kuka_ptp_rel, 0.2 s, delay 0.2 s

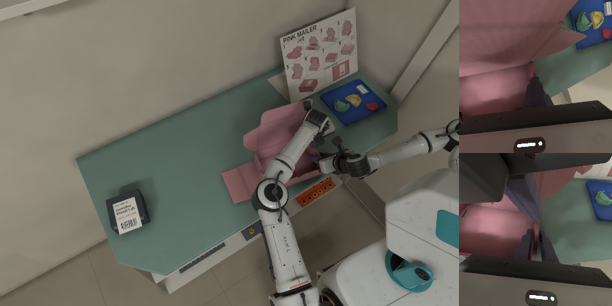R joints 103 38 -112 121 -131 73 -84, 529 -144 890, 64 -3 -77, -4 -100 1, 24. L joints 98 -6 -95 54 -79 69 -124, 561 -140 934, 16 -32 -93, -9 -95 31, 0. Torso joints 303. Base. Camera 102 419 1902, 48 -21 -85, -40 -92 0

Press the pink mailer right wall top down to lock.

R: PTP_REL {A1 -0.42, A2 -0.24, A3 -0.24, A4 0.28, A5 -1.14, A6 0.34, A7 0.80}
R: GRIP(0.0)
L: PTP_REL {A1 3.48, A2 1.05, A3 1.88, A4 1.48, A5 1.36, A6 2.91, A7 0.79}
L: GRIP(1.0)
